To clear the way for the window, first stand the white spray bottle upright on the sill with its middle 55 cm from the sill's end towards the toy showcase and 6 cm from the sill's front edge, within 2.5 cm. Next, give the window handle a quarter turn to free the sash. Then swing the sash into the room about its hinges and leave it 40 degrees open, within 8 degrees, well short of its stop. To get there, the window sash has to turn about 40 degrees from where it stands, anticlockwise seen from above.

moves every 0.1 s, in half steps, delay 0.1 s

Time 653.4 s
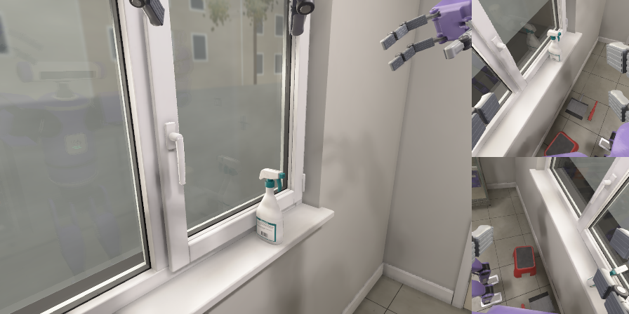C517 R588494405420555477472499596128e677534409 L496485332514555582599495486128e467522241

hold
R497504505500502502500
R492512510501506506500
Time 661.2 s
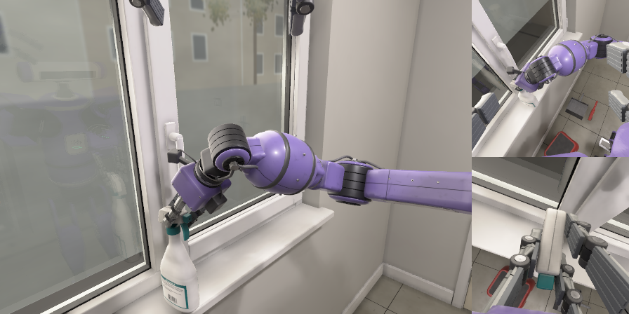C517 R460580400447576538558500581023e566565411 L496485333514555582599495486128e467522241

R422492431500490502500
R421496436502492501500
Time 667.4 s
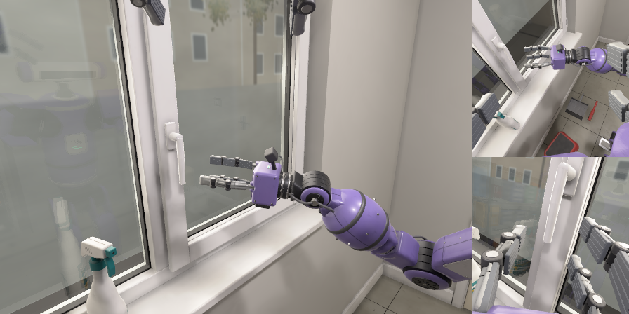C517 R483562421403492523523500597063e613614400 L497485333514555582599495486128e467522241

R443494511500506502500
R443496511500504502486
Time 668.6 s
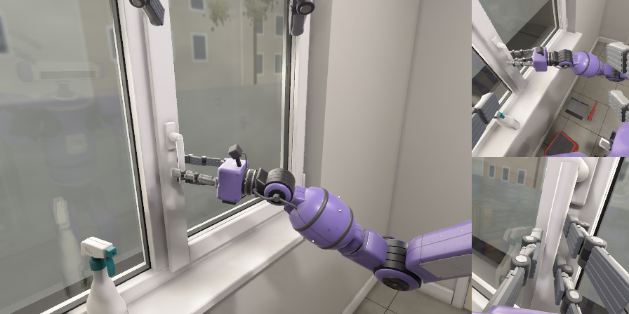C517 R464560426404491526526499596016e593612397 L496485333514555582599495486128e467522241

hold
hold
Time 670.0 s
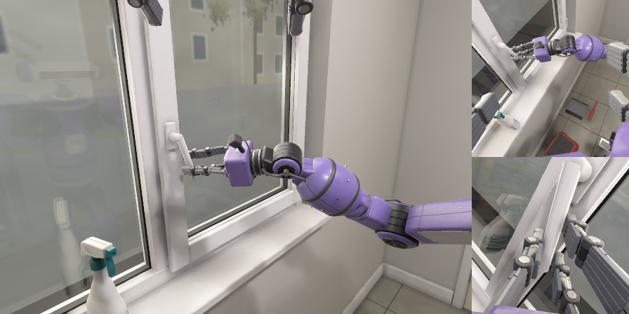C517 R469559431405514526520466592017e601593415 L496485332514555582599495486128e467522241

R526476528540500469500
R523474527540500469500
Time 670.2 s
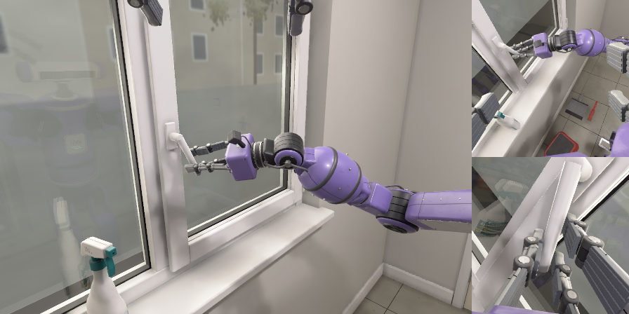C517 R471557433406521528516455588018e603586419 L496485332514555582599495486128e467522241

R523472525538500472500
R521470524538500472500
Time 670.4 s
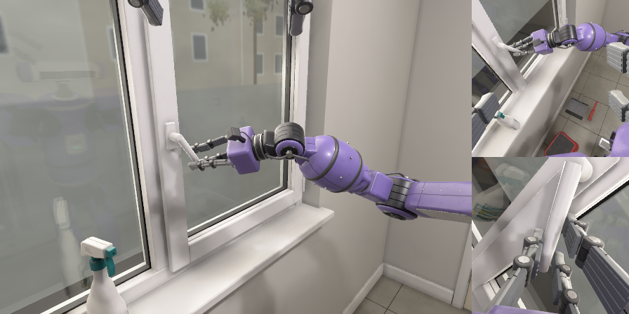C517 R473556434409528530510445583018e603579423 L496485332514555582599495486128e467522241

R521466524540500469500
R520464520540498469500
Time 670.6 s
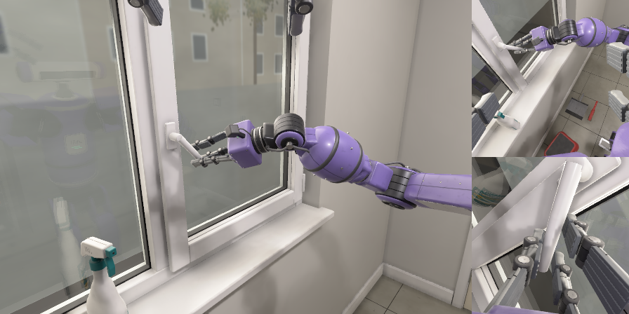C517 R475554436412534533505437577018e603573425 L496485332514555582599495486128e467522241

R517462518538498472500
R517460516538498472500
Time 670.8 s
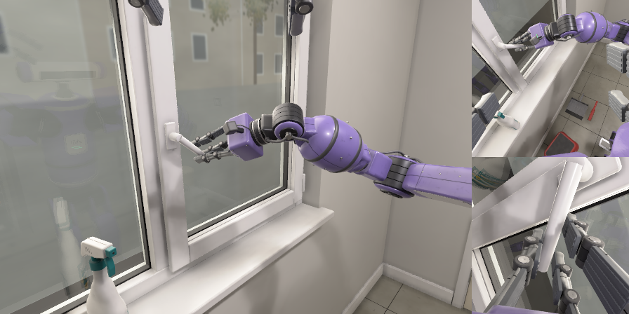C517 R476552437416539537497429570018e602566426 L496485332514555582599495486128e467522241

R514458513540498471500
R511458512540498471500
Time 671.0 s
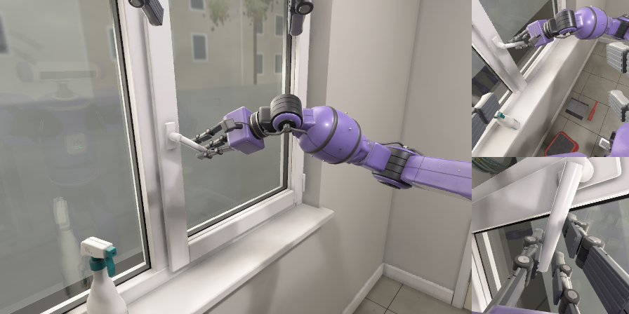C517 R477549439420544541490423563018e601560427 L496485333514555582599495486128e467522241

R508456508538496472500
R508456506538496470500
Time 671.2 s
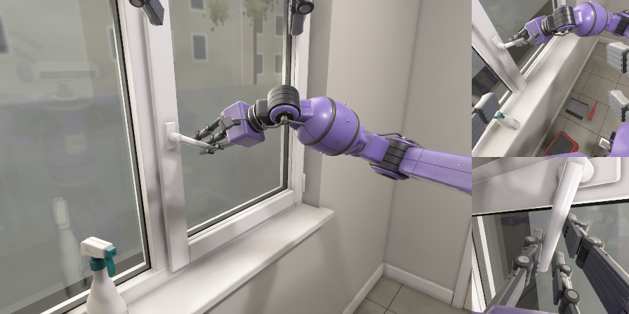C517 R478546439425547546482418555019e599554428 L496484333514555582599495486128e467522241

R507448502538496470500
R504448501536496472500
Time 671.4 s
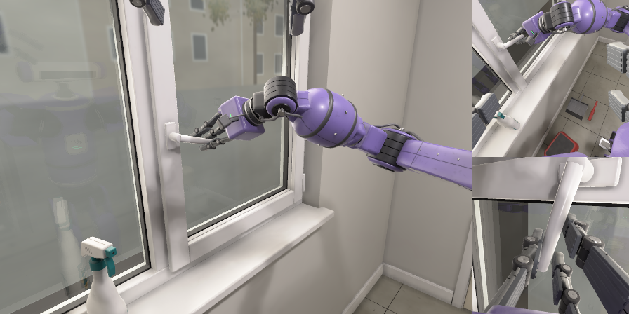C517 R479543440430550551473416546019e596548427 L496485333514555582599495486128e467522241

R501456498529494478500
R501464496523492486500
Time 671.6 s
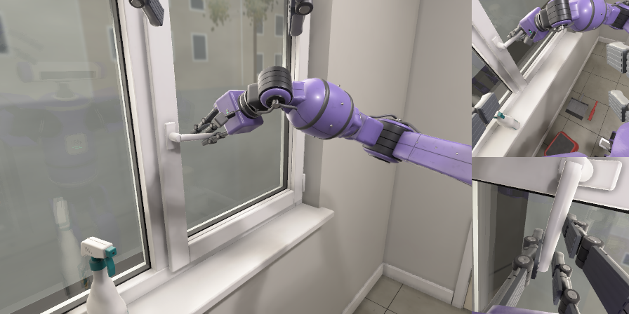C517 R479540440436552556464415538018e593542427 L496485333514555582599495486128e467522241

R501472496516492492500
R501476496
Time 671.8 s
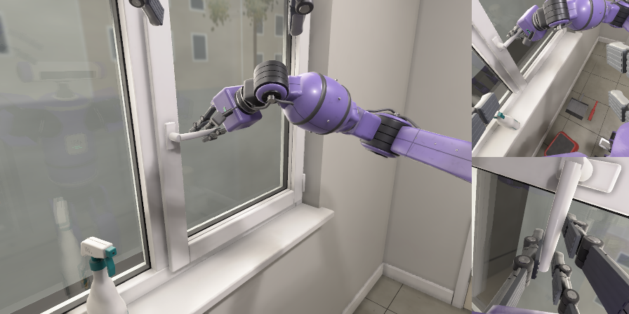C517 R479538441439553559459415533018e591539426 L496485333514555582599495486128e467522241

hold
hold
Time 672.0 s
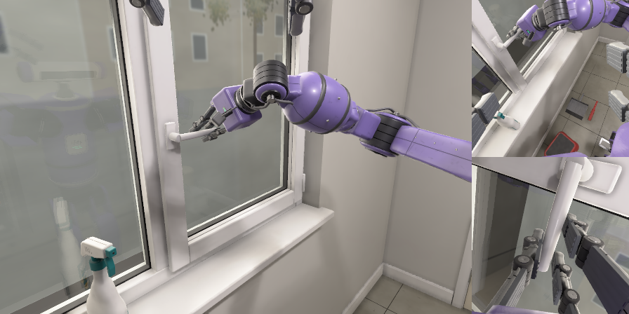C517 R479538440439553559459415533018e591539426 L496485333514555582599495486128e467522241

R508480490507492502500
R516484483501490506500
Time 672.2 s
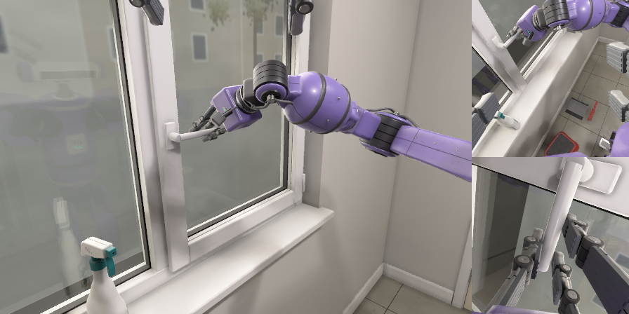C517 R479538440439552559459415533018e591539426 L496484333514555582599495486128e467522241

R527488477500486506500
R536492470500484506500
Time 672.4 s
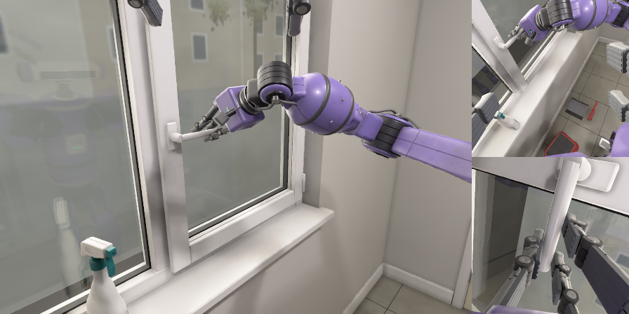C517 R481538439436552557461414534017e593540426 L496485333514555582599495486128e467522241

R546494463498482507500
R554496459497480505500
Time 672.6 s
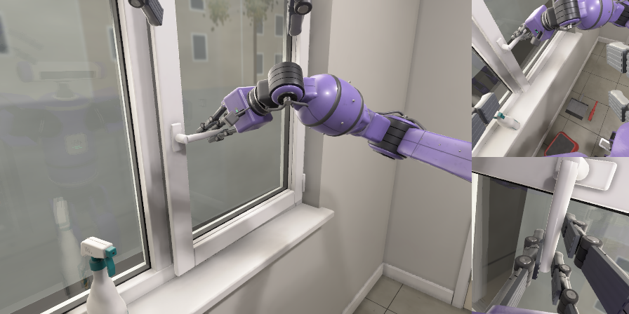C517 R485538436433551554462414534016e597542428 L496485333514555582599495486128e467522241

R561498457499480504500
R567500456499480502500
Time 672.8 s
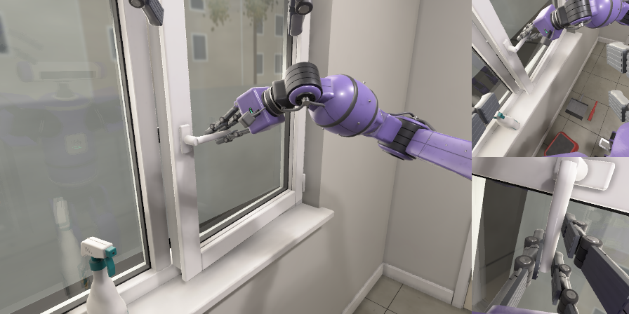C517 R491538431428550549461413531016e604543429 L496485333515555582599495486128e467522241

R573500456498482500500
R574500458498482500500
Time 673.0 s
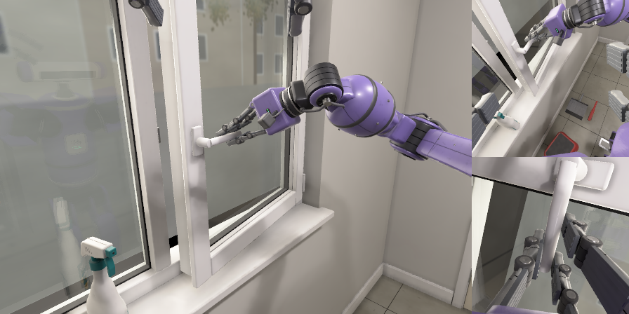C517 R498538427425550544459413528016e613543430 L496485333515555582599495486128e467522241

R575500462498482500500
R575500464498484500500
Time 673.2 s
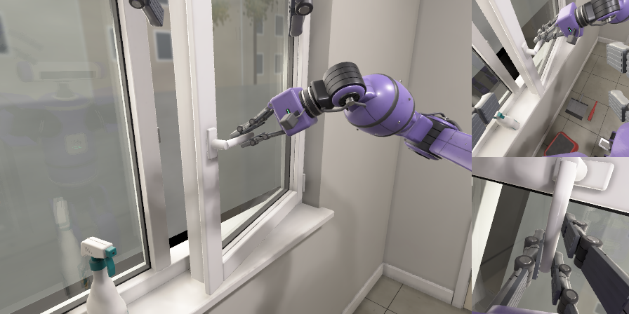C517 R507538422422549538457413526016e622543430 L496485333515555582599495486128e467522241

R576500468498484500500
R577500472500484498500
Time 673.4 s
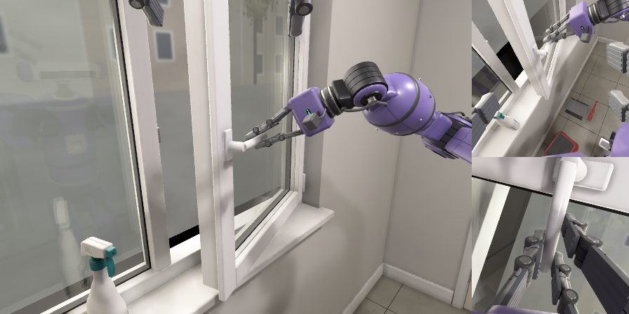C517 R515538418419549532456413523016e633542429 L496485333515555582599495486128e467522241

R580500473500484498500
R579502478500486500500
